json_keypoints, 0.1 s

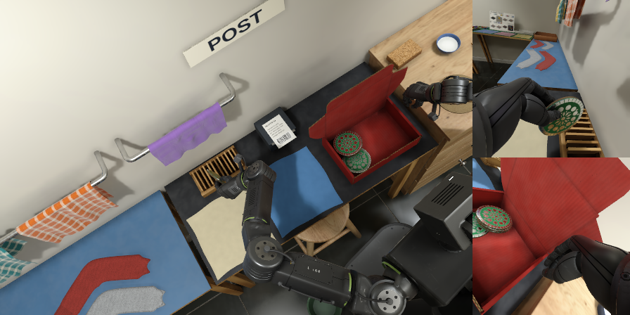R 394 -344 153, 1 0 -100, 100 9 0, 4, tips 13 31 105, 18 47 105, 3 48 106, -11 48 102, -23 50 92. L 665 287 161, 72 1 -70, 9 -99 8, 1, tips 14 -31 104, 18 -45 105, 4 -44 105, -10 -43 101, -23 -43 91. Base. Camera 138 340 1502, 38 -10 -92, -67 -72 -19
{"right": {"points": [393.8, -343.9, 272.5, 382.3, -345.4, 152.5, 406.6, -343.3, 152.6], "thumb": [12.5, 30.7, 104.7], "index": [17.7, 47.4, 105.2], "middle": [3.3, 47.9, 105.5], "ring": [-10.6, 48.3, 102.1], "little": [-23.2, 49.9, 91.9]}, "left": {"points": [579.0, 285.7, 244.5, 666.2, 276.5, 161.9, 664.3, 297.0, 160.2], "thumb": [13.9, -31.0, 104.3], "index": [18.4, -44.8, 104.9], "middle": [4.0, -43.6, 104.8], "ring": [-9.9, -43.3, 101.2], "little": [-22.6, -42.6, 91.1]}, "base": [0.0, 0.0, 0.000]}

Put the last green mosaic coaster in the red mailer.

{"right": {"points": [394.0, -344.2, 272.6, 382.7, -345.6, 152.5, 406.6, -343.5, 152.7], "thumb": [13.0, 31.1, 104.9], "index": [17.7, 47.1, 105.7], "middle": [3.3, 48.0, 105.6], "ring": [-10.6, 48.9, 102.2], "little": [-23.1, 50.5, 91.9]}, "left": {"points": [535.2, 253.3, 247.0, 621.7, 239.0, 164.4, 618.7, 258.3, 160.3], "thumb": [14.9, -48.0, 97.5], "index": [16.3, -35.5, 101.2], "middle": [4.1, -38.5, 102.1], "ring": [-9.8, -42.8, 101.0], "little": [-22.5, -42.7, 91.0]}}
